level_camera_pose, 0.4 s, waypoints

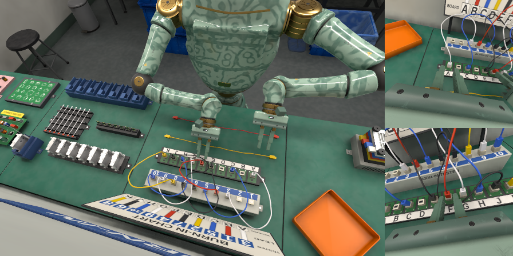R -27 759 321, -20 58 -79, -97 0 25, 21. L 202 677 314, -22 61 -76, -95 4 30, 21. Base. Camera 818, -8 86 51, 100 9 0
R493690330480558421403500525021 L550669329478561424405504530021 B500500500

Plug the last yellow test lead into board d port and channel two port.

R489683340484570431401486508021 L554670329484580442421525556021
